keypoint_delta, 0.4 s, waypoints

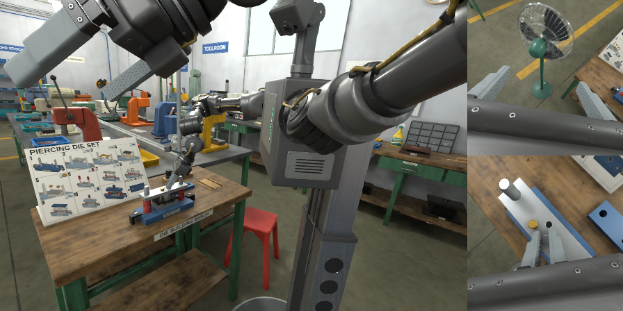R -251 414 869, -50 85 -16, -29 0 96, 13. L -167 5 255, -80 60 -3, 8 15 99, 110. Base. Camera 536, 2 29 96, 100 -6 0

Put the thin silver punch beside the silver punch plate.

R499500500506500485497500514 L499500500 B500500500
